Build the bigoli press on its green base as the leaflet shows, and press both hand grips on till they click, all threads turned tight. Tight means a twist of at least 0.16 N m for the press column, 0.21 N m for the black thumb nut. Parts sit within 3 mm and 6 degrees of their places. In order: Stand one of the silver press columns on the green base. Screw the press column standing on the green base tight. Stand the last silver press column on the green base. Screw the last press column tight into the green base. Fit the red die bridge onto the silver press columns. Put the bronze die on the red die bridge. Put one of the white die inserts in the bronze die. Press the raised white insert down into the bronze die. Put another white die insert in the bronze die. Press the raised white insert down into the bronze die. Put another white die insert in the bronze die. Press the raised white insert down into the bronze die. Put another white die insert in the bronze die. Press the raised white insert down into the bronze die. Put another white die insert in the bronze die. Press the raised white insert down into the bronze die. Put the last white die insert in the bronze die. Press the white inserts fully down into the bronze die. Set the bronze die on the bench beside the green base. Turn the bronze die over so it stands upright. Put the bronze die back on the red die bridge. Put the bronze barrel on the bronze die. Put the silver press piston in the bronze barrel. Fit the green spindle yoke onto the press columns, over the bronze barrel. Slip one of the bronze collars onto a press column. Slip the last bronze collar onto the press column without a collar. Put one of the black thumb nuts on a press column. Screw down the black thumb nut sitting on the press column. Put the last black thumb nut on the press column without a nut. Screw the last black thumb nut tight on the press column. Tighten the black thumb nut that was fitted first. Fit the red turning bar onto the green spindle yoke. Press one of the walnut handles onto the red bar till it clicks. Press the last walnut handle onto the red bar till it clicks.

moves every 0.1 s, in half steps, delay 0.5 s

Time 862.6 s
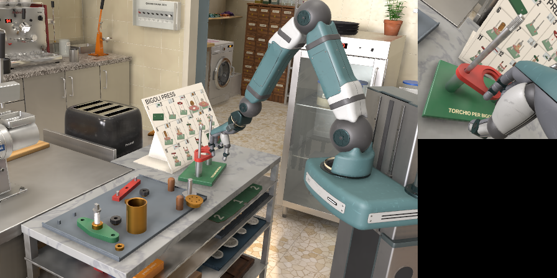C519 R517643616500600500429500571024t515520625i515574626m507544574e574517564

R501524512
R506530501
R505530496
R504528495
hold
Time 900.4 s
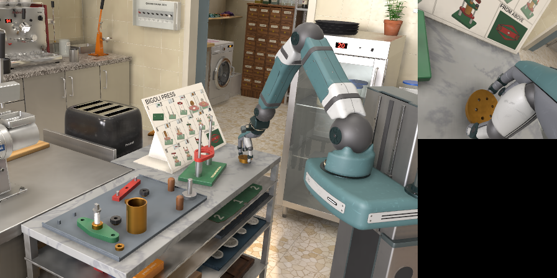C519 R546662659505599490460511591032t515514624i516577625m506545563e578534592

R500508500
R500510500
R502512499t501515498i501487498
Rt500505500i500496500
Rt500499500i500501500
Rt500497500i500503500
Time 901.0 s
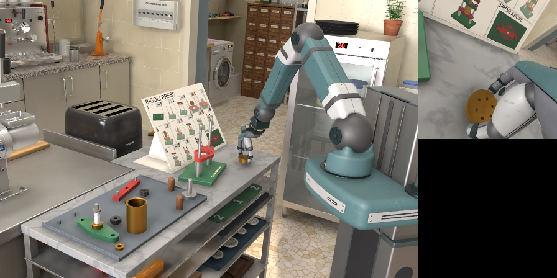C519 R546662659504599490461511591032t515514624i516577625m506545563e578535593

Rt500495500i500505500
Rt500491500i500510500m500499505
Rt500494500i500508500m500498507
Rt500497500i500507500m500499509
Rm500500506
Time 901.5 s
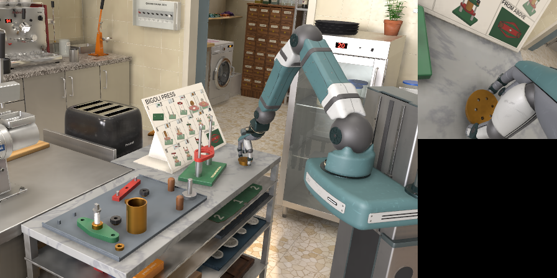C519 R546664659504599490461511591034t515513624i515578625m506545563e578536594

Ri500503500m500501504
hold
hold
Rm500500501
hold
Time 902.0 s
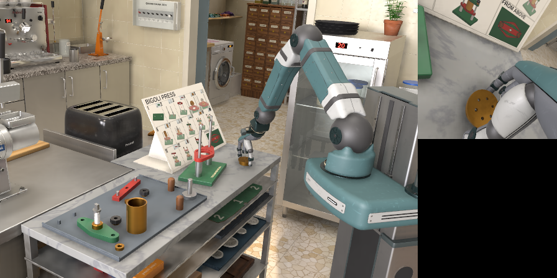C519 R546664659504599490461511591045t515505624i515587625m506543570e578536594

R498502501i499501500
R498504501
hold
Ri500501500
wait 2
R499502498503492498500
R499500498508484494500i500501501
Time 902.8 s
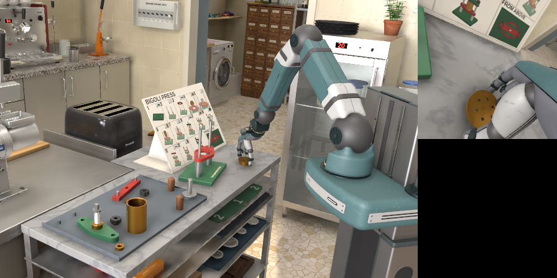C519 R546664659504599490461511591046t515505624i515588625m506544574e578536594

R498500497513476491500i501501501
R498498494516472488500i501500500
R498498494515470487500i500499499
R498498497514470485500
R498502497514472485500i500499500
R496502495515472487500
R498502494517472485500
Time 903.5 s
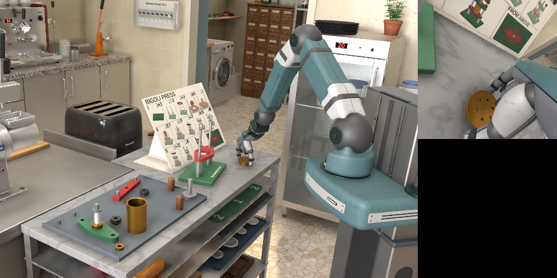C519 R545664659509600497451507587047t515505624i515590626m506544574e577536593

R498500494518472487500
R498502494519474486500
R501502494521474487500
R501504494523474488500
R500502493524476489500
